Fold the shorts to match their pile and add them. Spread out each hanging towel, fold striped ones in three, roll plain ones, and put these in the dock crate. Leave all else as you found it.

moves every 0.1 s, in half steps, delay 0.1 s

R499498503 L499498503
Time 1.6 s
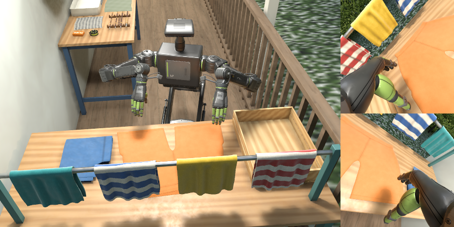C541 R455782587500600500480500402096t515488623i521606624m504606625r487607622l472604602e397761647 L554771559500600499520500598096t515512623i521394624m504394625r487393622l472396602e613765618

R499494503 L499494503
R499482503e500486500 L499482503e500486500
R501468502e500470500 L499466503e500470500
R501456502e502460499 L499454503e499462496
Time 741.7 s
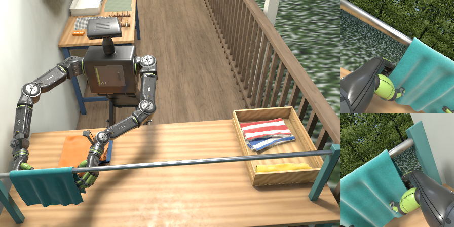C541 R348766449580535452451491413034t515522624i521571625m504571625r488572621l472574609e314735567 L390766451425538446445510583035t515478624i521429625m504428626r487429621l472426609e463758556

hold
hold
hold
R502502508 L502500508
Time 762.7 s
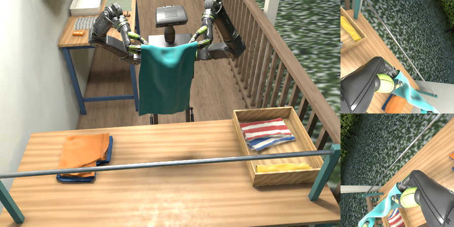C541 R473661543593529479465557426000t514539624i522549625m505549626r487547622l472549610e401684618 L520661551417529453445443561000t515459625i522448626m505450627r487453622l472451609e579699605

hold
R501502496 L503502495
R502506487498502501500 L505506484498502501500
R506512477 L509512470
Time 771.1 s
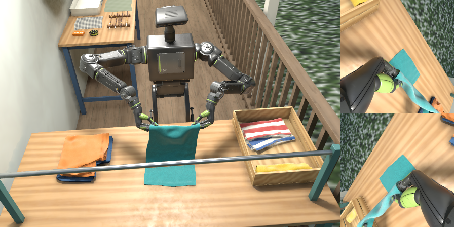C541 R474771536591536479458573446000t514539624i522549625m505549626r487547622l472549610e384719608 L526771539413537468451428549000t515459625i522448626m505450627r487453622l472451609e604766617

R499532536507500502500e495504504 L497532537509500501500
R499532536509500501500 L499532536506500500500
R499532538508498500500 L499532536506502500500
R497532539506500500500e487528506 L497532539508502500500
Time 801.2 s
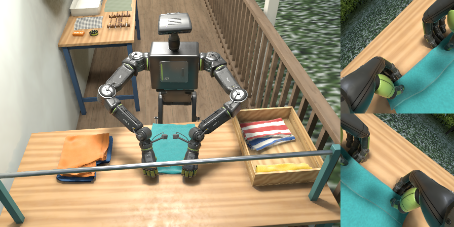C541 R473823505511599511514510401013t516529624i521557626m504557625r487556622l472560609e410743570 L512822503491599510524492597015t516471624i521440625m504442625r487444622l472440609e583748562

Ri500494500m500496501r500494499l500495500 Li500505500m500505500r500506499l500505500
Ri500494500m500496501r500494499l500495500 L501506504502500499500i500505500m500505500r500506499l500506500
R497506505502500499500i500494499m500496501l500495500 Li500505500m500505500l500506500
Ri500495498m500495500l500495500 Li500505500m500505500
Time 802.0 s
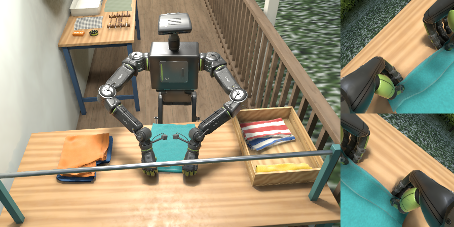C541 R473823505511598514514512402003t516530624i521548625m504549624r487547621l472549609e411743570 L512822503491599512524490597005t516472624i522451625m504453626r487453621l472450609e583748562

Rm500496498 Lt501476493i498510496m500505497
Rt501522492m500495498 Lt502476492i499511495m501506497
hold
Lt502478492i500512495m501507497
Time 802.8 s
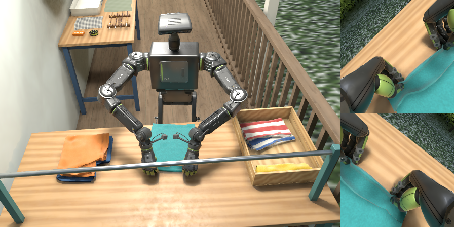C541 R473823505511598514514513402000t517533624i526546624m504546624r487547621l472549609e411743570 L512822503491599512524490597000t517468624i525453625m504453625r487453621l472451609e583748562

R499500498496500499500 L499502498
R500494492492500500500 L500496492496502501500t501476492
R500488485488500502500 L497488484492502500500
R500480479484500501500 L497482478488500502500m501506497
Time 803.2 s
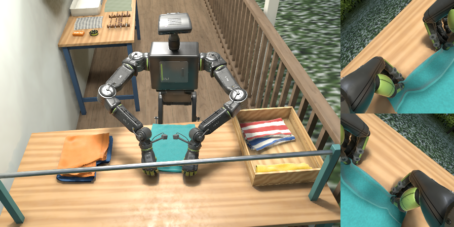C541 R473822503510599509514508401000t517533624i526546624m504546624r487547621l472549609e410743570 L512821501491599510525492597000t517467624i525452625m504454625r487453621l472451609e583748562

R499478477481500500500t500517495i494493497m501497499 L497478478484500503500i494512495
R500480479481500500500t499511497i495496498m501498499 L500480479480500502500
R500484485482500502500m501498500 L500484485480498502500
R499486490482502502500i498493497 L501486491482498502500t502477491i500514494
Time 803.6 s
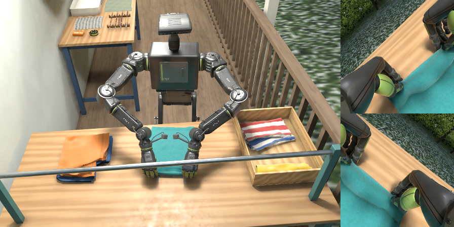C541 R473818497510599494514492401000t516533624i522548625m504547625r487547621l472549609e409743571 L511817495489599495524507597000t514466624i518451625m504454625r487453621l472451609e584749562

R499488496481502500500m500497499 L501488496481498500500
R498488501481502500500 L501490497481498500500
R498488501479502500500 L500490500482500502500
R498490501480500502500 L501488502482500502500
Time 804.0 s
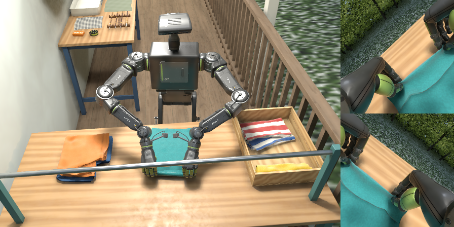C541 R473815496510598481513480403000t515532624i521548625m504546625r487547621l472549609e406747573 L511815494489598483524519595000t514466624i517451625m504454625r487453621l472451609e586751564

R497494505482500502500 L502490506482498502500
R500492508482502502500 L502494508482498502500
R499494511482502502500t501513496i499493497e490514507 L501494510479500500500
R498492513482500502500t501511497i499494498 L502494514481500500500e511516507
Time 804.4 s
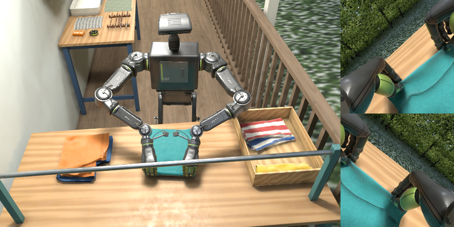C541 R473814497508594467512466407000t515533624i521548625m504546625r487547621l472549609e404750575 L511813494488594469523533592000t514466624i517451625m504454625r487453621l472451609e589756566

R499494517481500500500 L502494518482498502500
R500496519481502500500t501512497 L502494518482498502500
R500500521482502502500t501514496i499491497 L502500520482500502500
R501500525482500502500t500511497i499493497 L503500524482500502500
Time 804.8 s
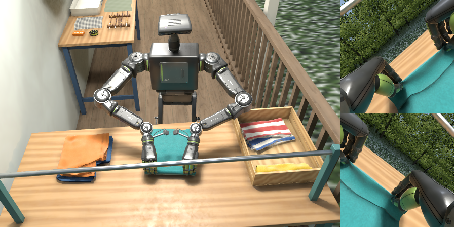C541 R473813500508589454512454412000t516533624i521549625m504547626r487547621l472549609e401756577 L511812498487589456522546586000t514466624i517451625m504454625r487453621l472451609e592760569

R500500527482500502500t501512496i499491496 L503500529482498502500
R501502531482500502500t501514496i498490496m500495498 L501500531481498500500
R502506533481502500500 L502506533481500500500
R501510535481502500500t500511497i499491497m501496498 L502512535482500502500e505528515
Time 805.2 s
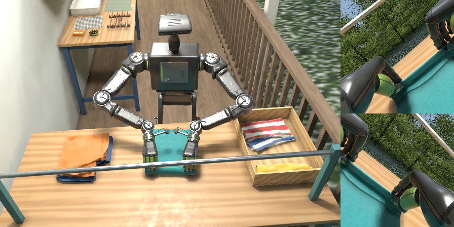C541 R474814506507581442512442419000t515534624i520550625m503547626r487547621l472549609e400762581 L512813504487582444521557579000t514466624i517451625m504454625r487453621l472451609e594766572

R501514537484500501500t501512497 L501516537484500501500e505526515
R502518539488500502500t501514495i499490496m501496497 L502516539485500500500e503526516
R502518533492500500500t501517494i498489495m500495497 L502516533490498501500
R501514525494500500500t500512496i499492497m500496498 L501514525
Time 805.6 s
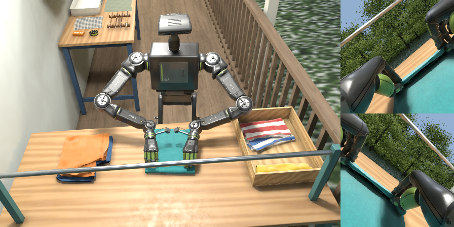C541 R474817513507575435511434425000t516534624i521549625m504547626r487547621l472549609e399768584 L512816511487575436519566573000t514466624i517451625m504453625r487453621l472451609e595772576

R500508513t500510497 L500508515498500501500
hold
hold
R501498502t500511497
hold
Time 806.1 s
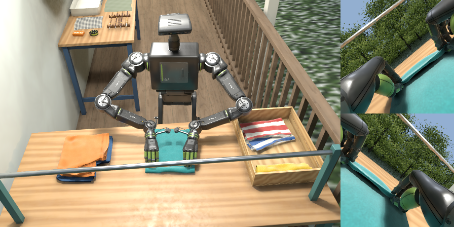C541 R474818514506575434511433426000t516533624i522549625m504547626r487547621l472549609e399769585 L512817512487575435519566572000t514466624i517451625m504453625r487453621l472451609e595773576

R500500506506500500500t500508498i499497499m500501499r500504501l499503501e498488494 L502502506506500500500t503482494i503509497m500501498r500496501l499497500
R499504511515500500500t499500499i499508500m500512500r500511501l499512501 L502504512515502500500t502495498i503497500m500489500r500492500l499489501
R497502511521500500500t499493500i499516501m500517501r500521502l499520501 L502502512520502498500t501506500i502486500m500484500r499482501l499482501
R499500511521498500500t499491500i499517501m500519501r500516500l500516500 L502500512520500498500t499509500i500481500m500480501r500481500l501482500
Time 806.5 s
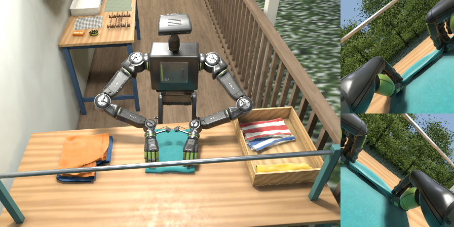C541 R474819516507581441511441420008t515533624i521556626m504557626r487557622l471560610e398767584 L513819514487581443520559578005t515466624i520447626m504444625r487445622l471441610e596771576

R500496508520498498500i499515499m500512499r501508499l501507499 L500496508520500498500t499511500i501480498m500487500l501489499
R500496508522500497500i500506499m500505499r500504499l502504499 L500494506521502500500t500506500i501489499l501495499
R500494506521498500500t500497500 L502494506521502500500t500504500i500497500e503470489
R499494504521498500500t500497500r500503500 L502494506521502500500
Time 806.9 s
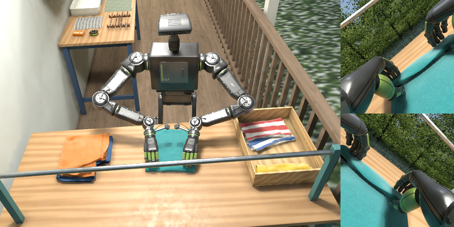C541 R474819518508589454512454412027t515526624i521569625m504568625r487568622l473570609e397762583 L513819516487589456521546586029t515475624i521430625m504432625r487431622l472429609e597766574

R499492504521500500500 L502494506520502498500i500502501
R500492506521500500500t500500501 L502492506522500497500i500499500r500502500l500501500
R500492506521498500500t500501500e501468489 L500492506521500500500t500494500i500501500m500501500r500505500l500504500
R500492506520498498500t500501500 L500492506521502500500t501488498i500504499m500503499
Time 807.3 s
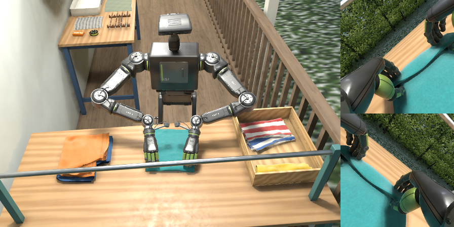C541 R474819519508595469512468406029t515525625i521569625m504568625r488569622l473570609e396756581 L513818517488595470522532592029t515475624i521431625m504432625r487433622l472430609e597761572

R502490506520498498500 L501490504520502498500t500499500i500501500m500501500
R501486504521500500500 L501486502520500498500t500504500m500499500r500496500l501497500
R502480499521500500500 L497482499520500498500
R501478496521498500500 L498476494520502498500
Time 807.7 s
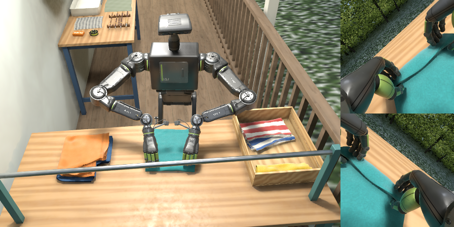C541 R474817520509598484513483402028t515525624i521569625m504568625r488569622l473570609e397750580 L513816518489598486523517596027t515474624i521432625m504432625r487432622l473430609e597756570

R501476489521498500500 L498474488523502499500
R500478481521500500500 L498478482521502500500
R497482471521500500500 L498482473520502498500e478470482
R498488465520498498500 L499488465520500498500e473470479
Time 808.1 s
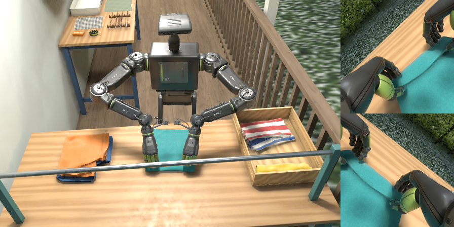C541 R474813517509600500513499401028t515525624i521569625m504568625r488569622l473570609e400744577 L513812514490600502525501597028t515475624i521432625m504432625r487431622l473429609e594749567

R498492459518498498500e531476478 L497490457518500498500
R496494455516500499500e537484476 L498494454516500499500
R499490469510500499500 L499494469509500501500
R501498491 L499498490503500501500
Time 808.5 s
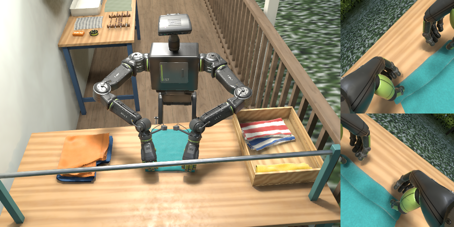C541 R473812508510599513515511402028t515525624i521569625m504568625r488569622l473570609e405740573 L512811506491599514525489596028t515475624i521432625m504432625r487431622l473429609e587745563

R501498502
hold
hold
hold
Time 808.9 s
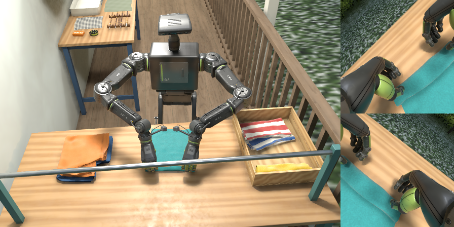C541 R473811508510599513515511402028t515525624i521569625m504568625r488569622l473570609e405740573 L512811506491599514525489596028t515475624i521432625m504432625r487431622l473429609e587746563

R501502502 L501502502
R501508502 L501508502
R503514503 L499514503
R503520503 L499518503
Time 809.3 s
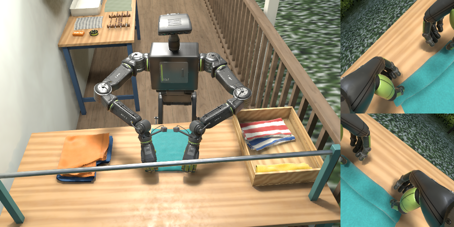C541 R473813508510599513515511402028t515525624i521569625m504568625r488569622l473570609e406742573 L512813506491599514525489596028t515475624i521432625m504432625r487431622l473429609e587747563

R503526503 L499522504
R501526502498500501500 L499524504
R501526502 L499526503
R501526504 L499524503
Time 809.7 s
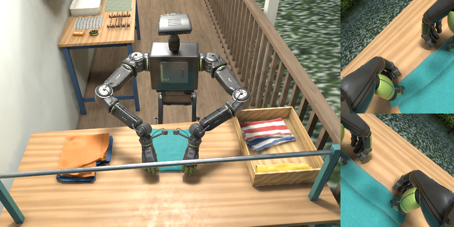C541 R474819508510599512515510402028t515525624i521569625m504568625r488569622l473570609e407745572 L512818506491599514525489596028t515475624i521432625m504432625r487431622l473429609e586750563

R501524504 L499524504
R501524504 L499524504
R501524504 L499524504t500500501
R499524504 L499524504499500498500
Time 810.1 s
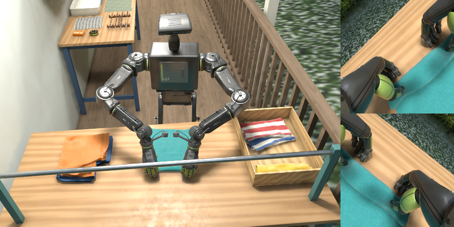C541 R474822508510599511514510402029t514524624i521569625m504568625r488569622l473570609e408747572 L512821506490599513525490596028t514475624i521432625m504432624r487431622l473429609e585752563

R499522504 L501522504m500499501
R499518503 L503518501
R499514503t501501501m501501501 L503516501
R499512503m501502501 L503512501t502500501
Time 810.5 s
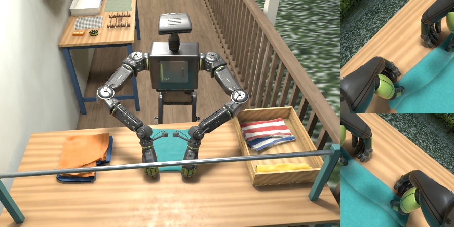C541 R474822508510599512515510402029t514524624i521569625m504567625r488569622l473570609e408747572 L512821506491599513525489596028t514475624i521432625m504433625r487431622l473429609e585752563

R499510503t502502501 L503510503m500498501
hold
R499508504 L501508504
L501508504t501499500
R499508503m499502500
Rt501502499
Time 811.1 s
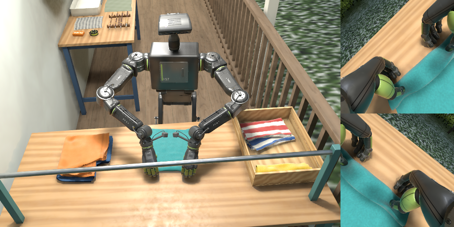C541 R474822508510599512515511402029t515525625i521569625m504570625r488569622l473570609e408747572 L512821506491599513525489596029t515475625i521432625m504431626r487431622l473429609e585752563

Rm499501500 L501508504
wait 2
R499508504502500499500t500506500i500496500m500496500r500495500l500495500 L501508504503498501500t500493499i500504500m500505500r500505500l500505500
R499508504504500499500t500505500m500495500 L502510506t500493500
R499508504506500500500i500495500r500495500l500495500 L502510506504500499500i500504500m500506500r500505500l500505500
R499508504506500500500t500499500i500495500m500495500r500495500l500495500 L504508505506500498500t500499500i500504500m500505500r500506500l500505500
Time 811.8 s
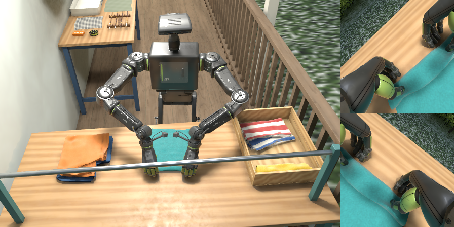C541 R474822508511598515515513402023t515527624i521565625m504565625r488564622l473566609e408747572 L512821506491598515525488596022t515472625i521435625m504436626r487435622l473434609e585752563

R499508504504500501500t500499500m500496500r500495500l500495500 L504510505i500504500m500506500r500505500l500505500
R500506506504500501500i500495500m500496500r500495500l500495500 L502510506504500501500i500504500m500506499r500506500l500505500
R498506507506500500500i500495500m500496500r500495500l500495500 L502508508506500500500i500505500m500506500r500506500l500505500
R498506507506500500500i500495500m500496500r500495500l500495500 Li500505500m500505500r500506500l500505500
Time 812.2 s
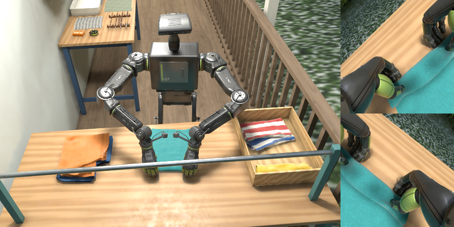C541 R474822509511598518515516402018t515527624i521560625m504560625r488559622l473560609e408747572 L512821507491598519524484596016t515472624i521439625m504442625r487441622l473440609e585752563

R498506507506500500500i500495500m500496501r500495500l500494500 L502508506504502499500i500505500m500505500r500506500l500506500
Ri500494500m500496501r500495500l500494500 L502508506506502498500i500506500m500506500r500506500l500506500
Ri500494500m500496501r500494500l500494500 L502506506504500499500i500506500m500506500r500506500l500506500
R499506504i500493499m500495500r500494500l500495500 Li500507499m500506499r501505499l500505500
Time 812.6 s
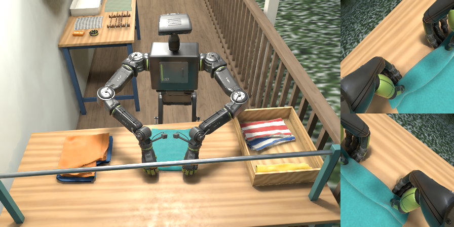C541 R474822509511597521515520403013t515527624i521555626m504555625r488553622l472553610e409747571 L512821507492597522525481595013t516473625i521444626m504448626r487449622l472447610e584752563

Ri500493498m500495500r500495500 Li500508498m500505499
Rm500495500 Lt500492499i500504499m500502499
Rt500504500i499497499 Lt500482496i499507497m501504498r500501500
Rt500513498i499496499m500498499 Lt501474493i499511496m501506497
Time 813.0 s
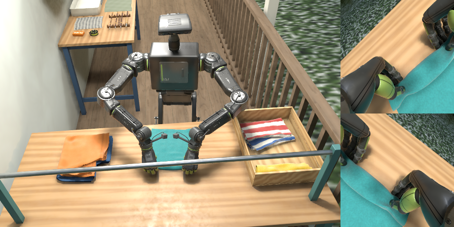C541 R474822509511597521515520403010t515524625i522549625m504550626r488547622l472549610e409747571 L512821507491597522525481595010t516475625i521449626m504450626r488452621l472451610e584752563

Rt501522495i498491497m501497497 Lt501472491i499513495m501508496
Rt502528491i498487494m501494496
Rt502526492 Lt500475491
Lm500506497
